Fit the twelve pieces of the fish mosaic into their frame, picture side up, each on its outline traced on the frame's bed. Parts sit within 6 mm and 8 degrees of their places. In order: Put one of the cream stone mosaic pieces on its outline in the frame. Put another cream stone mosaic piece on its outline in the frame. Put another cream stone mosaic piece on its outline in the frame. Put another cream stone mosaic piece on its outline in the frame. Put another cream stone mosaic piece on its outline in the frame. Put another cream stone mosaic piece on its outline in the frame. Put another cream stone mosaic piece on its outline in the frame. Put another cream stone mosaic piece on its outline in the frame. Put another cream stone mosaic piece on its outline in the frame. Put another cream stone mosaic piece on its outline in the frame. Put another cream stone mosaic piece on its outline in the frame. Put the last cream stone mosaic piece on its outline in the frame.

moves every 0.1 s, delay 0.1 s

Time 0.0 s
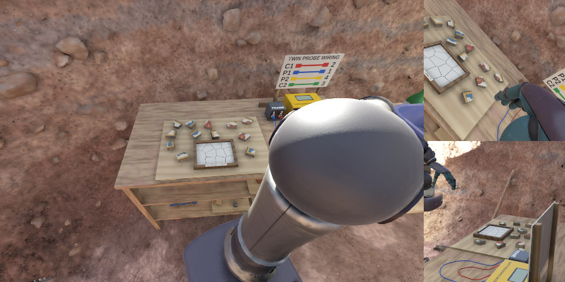C548 R570609349500600500465500594096t515488623i521606624m504606625r487607622l472604602e521526270

hold
B503501494
B510502480
B520503462
B528503446
B532504438
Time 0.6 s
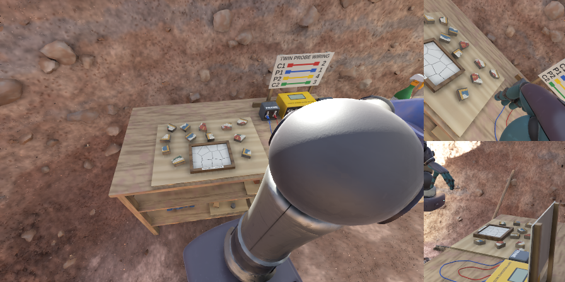C548 R569609349500600500466500594096t515488623i521606624m504606625r487607622l472604602e521526271

B532504438
B527504446
B519503461
B509501481
hold
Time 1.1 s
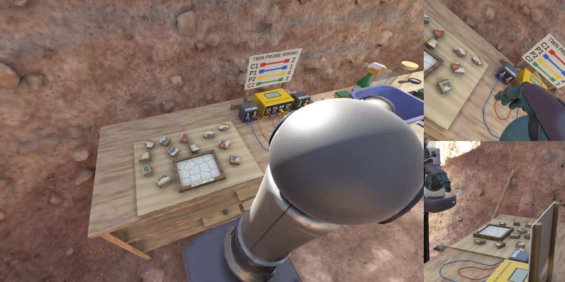C548 R570609349500600500465500594096t515488623i521606624m504606625r487607622l472604602e522526270

hold
hold
hold
hold
R500500500
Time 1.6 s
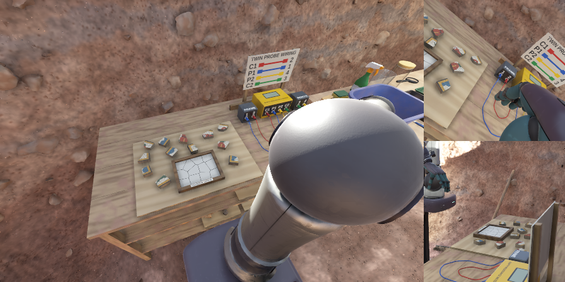C548 R570609349500600500465500594096t515488623i521606624m504606625r487607622l472604602e521526270

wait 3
Ri498500500m500487500r500495501
Ri496500500m500461491r500472499l501485506
Ri495500500m501443468r501440477l505454502
Rm502452453r502440452l507436478
Ri498500500m502475459r504464447l506451454
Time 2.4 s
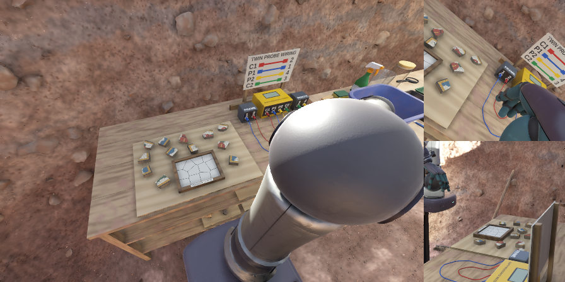C548 R570609349500600500465500594078t515488623i517605624m505557607r485561612l473574609e521526270

Rl504479458
Rm501499492r500500487l501499476
hold
R498501501t500509501i499491501m500500499r500500499l501501496
R495506504500502500500t500512501i499489501
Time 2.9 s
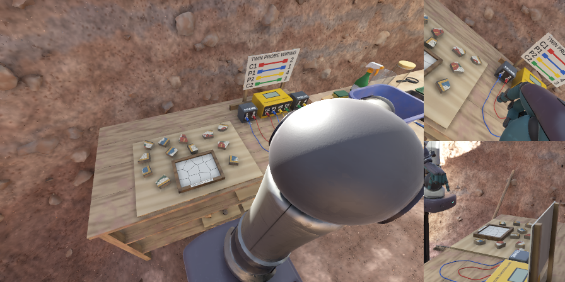C548 R570609349500600500466500594072t515488623i516605624m507543574r490540567l478539561e521526270

R488513508500504500500t500514501i500487501
R480523514500507500500t500513500i500487500
R473532519500509500500t500506500i500497500
R468539523500511500500t500512500i500487500m500500499r500500498l500500499
R465543525500512500500t500502500i500498500m499500500r500500499l500499500
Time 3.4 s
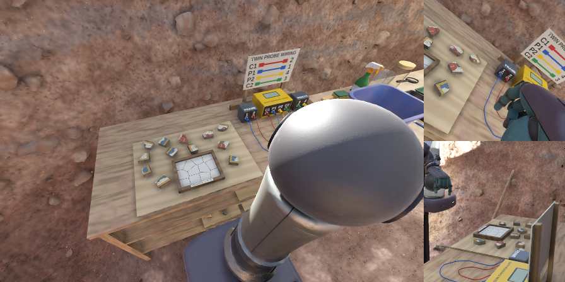C548 R563617354500600500473500596045t515506624i515588625m506543574r490540566l479539559e521526271

R463545526500513500500t500514500i501485500m500500499r500500498l500500499
R462547527501513500500t500501500i500501500m500500501r500500501l500500501
R463549527501513500500i500501500
R464549526501513499500
R467547524500512499500
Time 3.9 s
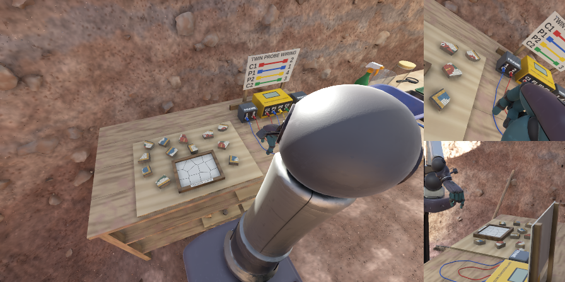C548 R548636365499600500491500600035t515512624i515582626m506543574r490540566l478539560e527526280

R469544522500511499500t500499500
R475538517500509500500e540512534
R482529511500507500500e552514523
R487520508500505500500e553515515
R490515507501504500500e542515513
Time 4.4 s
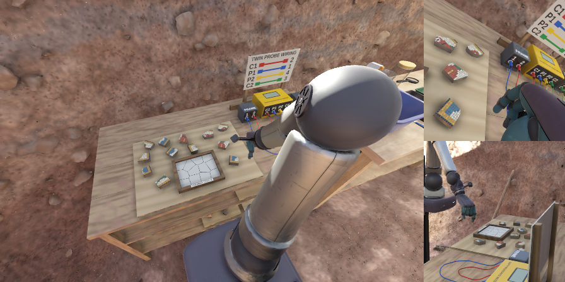C548 R537652372500600499503501600037t515511624i515583625m506543575r490540566l478539560e538530292

R489514508501503500500e531515516
R489515508501503500500e525515519
R489515508501503500500
R486524510501505500500
R480539514500507500500
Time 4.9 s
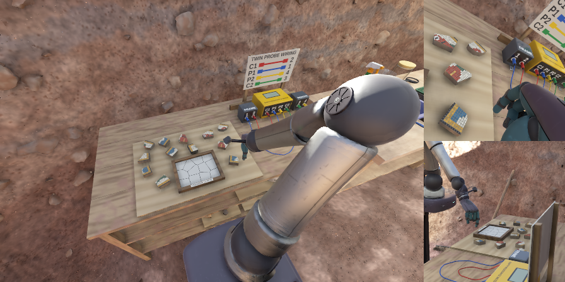C548 R533659376500600500509500600037t515511624i515583625m506543575r490540566l478539560e552536299

R476550517500508500500
R478552516500507500500e526553561
R485540510501505500500e518543545
R492523504501503500500e511527525
R497509500
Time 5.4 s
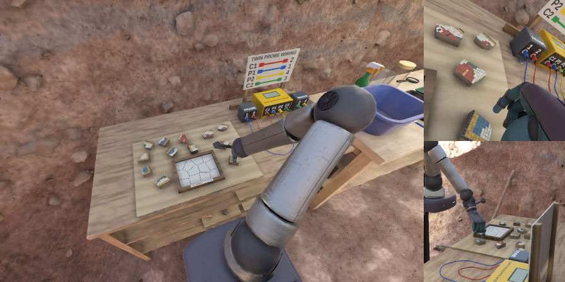C548 R525677382500600500518500598037t515511624i515583625m506543575r490540566l478539560e563555321

hold
hold
hold
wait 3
R501498498
hold
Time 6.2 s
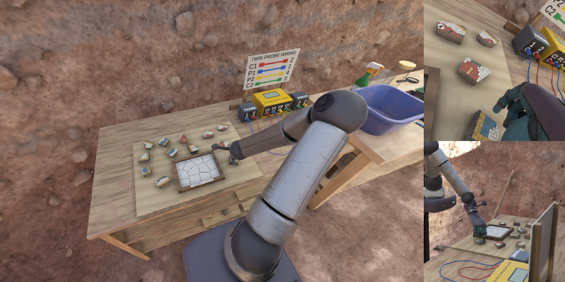C548 R524679382500600500519500598037t515511624i515583625m506543575r490540566l478539560e564556322

hold
hold
hold
R500505500
R500511500
R500512500
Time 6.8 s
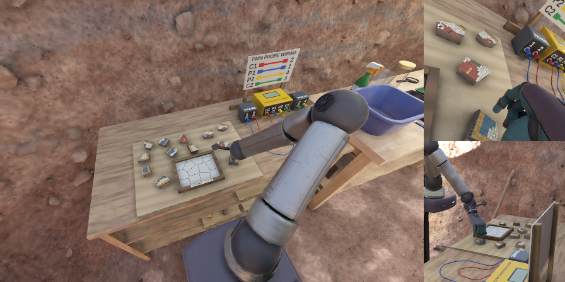C548 R524679382500600500519500598037t515511624i515583625m506543575r490540566l478539560e564557323

R500510499
hold
hold
hold
hold
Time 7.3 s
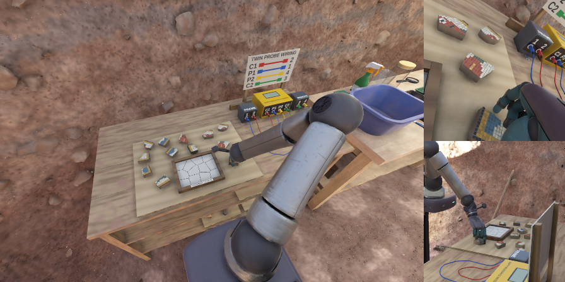C548 R524682382500600500519500598037t515511624i515583625m506543575r490540566l478539560e565560325

Rt500505500i500495500
hold
Ri500495500
Rt500504500i500495500
Rt500504500i500495500
Ri500495500
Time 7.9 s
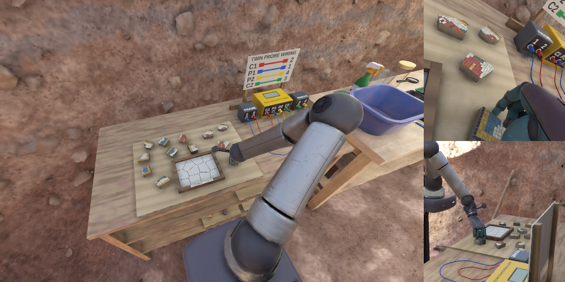C548 R524682382500600500519500598027t515517625i515575626m506543575r490540566l478539560e565560325

Rt500502500i500497500
Rt500509498i501490498m500500498r500501498l501500498
Rt501516497i502484497m500500497r500500497
Rt501519496i502482496m500500497l501500497
R501497499t501520496i502481496m500500497r500500497l501500497
R501493499m500500497r500500497
R500486499m500500497r500500497l500500498
R500479499m500500497r500500497l500500498
R498475498500497500500e490477481
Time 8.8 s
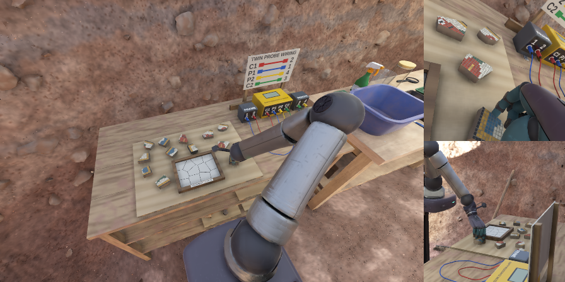C548 R525680382500600500519500598025t515518624i515573625m506544569r490540561l479539555e563556322

R496473497500492500500t502520496m500500497r500501497l500501498e491476477
R493475494500483501500e494478475
R488479490500473501500m500500497r500501498l500501498e498480475
R484485486500464500500e503487477
R481492484500457500500e508494482
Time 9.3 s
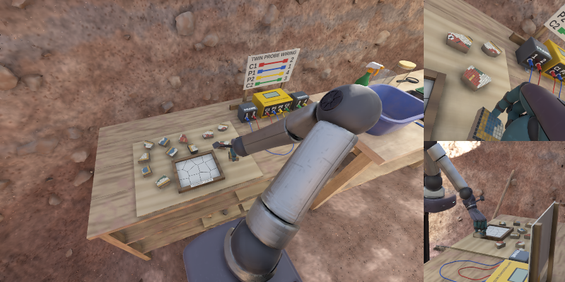C548 R522671380500600500499500600025t515519624i515574625m506544565r490541558l478540552e561548313

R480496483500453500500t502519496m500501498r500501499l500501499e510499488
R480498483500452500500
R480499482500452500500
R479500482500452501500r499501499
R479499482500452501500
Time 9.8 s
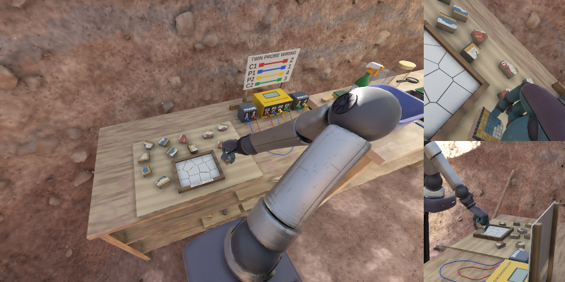C548 R514669374500600500443500582025t515519624i515574625m506545563r490542557l478541551e564547310

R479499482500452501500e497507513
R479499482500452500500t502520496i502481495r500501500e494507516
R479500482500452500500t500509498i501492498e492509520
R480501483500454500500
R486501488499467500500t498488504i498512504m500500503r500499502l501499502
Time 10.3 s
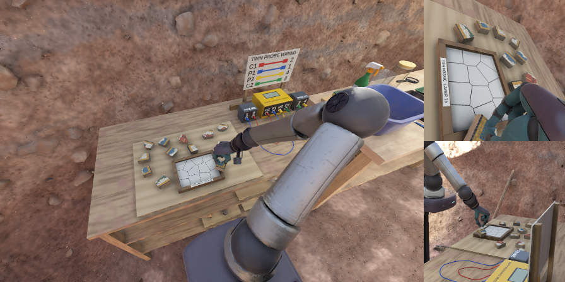C548 R505669367500600501402500521000t517539620i518553621m506544562r490543556l478542551e563551316

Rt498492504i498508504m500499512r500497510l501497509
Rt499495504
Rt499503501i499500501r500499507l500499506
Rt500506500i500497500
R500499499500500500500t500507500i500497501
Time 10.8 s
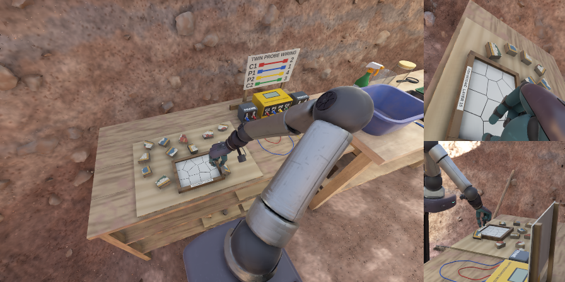C548 R502669364500600500400500499004t515534625i516561625m506543574r490540566l479539560e562552319

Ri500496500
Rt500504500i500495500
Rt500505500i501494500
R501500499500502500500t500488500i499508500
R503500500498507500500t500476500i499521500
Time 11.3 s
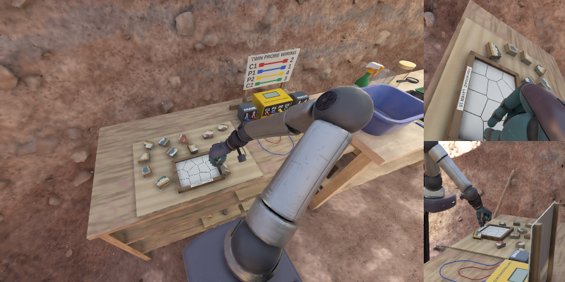C548 R502669364500600500400500499000t515540625i516556626m506543574r490540566l478539560e562552319

R506500501496515501500t500470500i499526500
R511499502494525502500i500521499
R515499503492534504500i500511499
R518499504490541505500
R520500504490544507500
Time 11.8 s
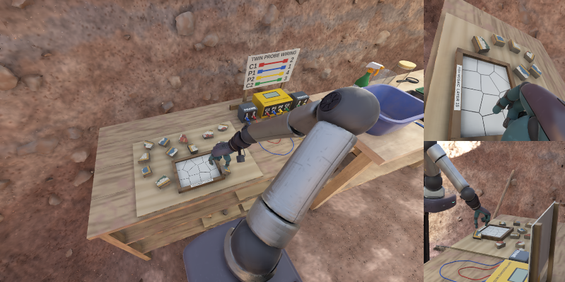C548 R506669365496600493404499528038t515511625i515583625m506544574r490540566l478539560e565551315

R521500504490546508500
R521503503491546510500
R520510502493544510500
R518516501495540510500
R514519500497531508500
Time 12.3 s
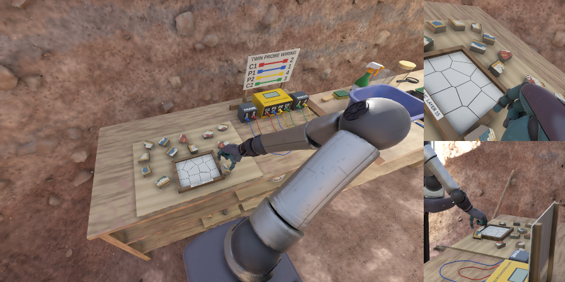C548 R513671367477597488440496580039t515510625i515584625m506544574r490540566l478539560e578556307

R510517500498522506500
R505511500
hold
hold
hold
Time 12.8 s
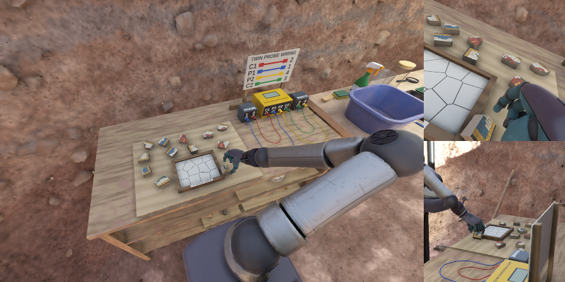C548 R516676367468594492462495592039t515510625i515584625m506544574r490540566l478539560e588567303

hold
hold
R499500499
hold
hold
R499500499
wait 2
R497505499
R496509498
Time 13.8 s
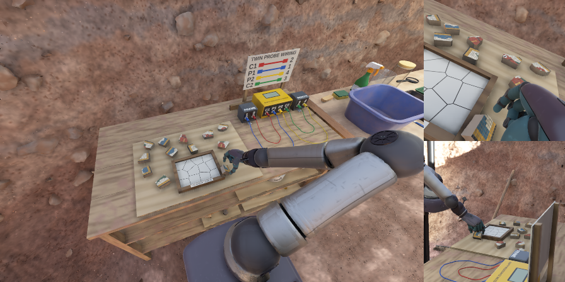C548 R515677367468594492462495592039t515510625i515584625m506544574r490540566l478539560e589568303

R495511498500501499500
R497509499
hold
hold
hold
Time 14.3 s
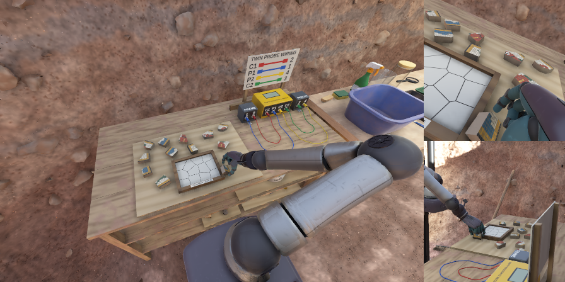C548 R514680367469595492463495593039t515510625i515584625m506544574r490540566l478539560e591572305

hold
Rt500505499i500494500
hold
Rt500505500
Rt500504500i500495500
Rt500504500i500495500
hold
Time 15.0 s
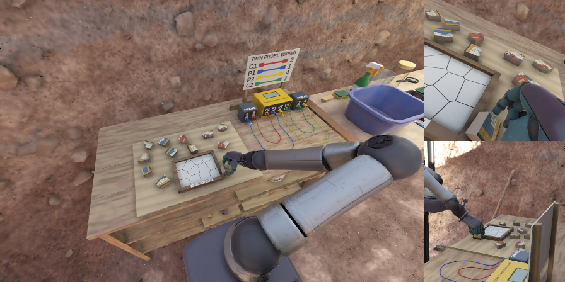C548 R514680367469595492463495593030t515515624i515577625m506544574r490540566l478539560e591572305

hold
Rt501509499i501491499m500500497r500500498l501500498
Rt501517497i502484497r500500497
Rt501518497i502482497m500500497l501500497
R500498499t501520497i502481496m500500497r500500497l501500497
R500494499m500500497r500500497
R500490499m500500497l501500498
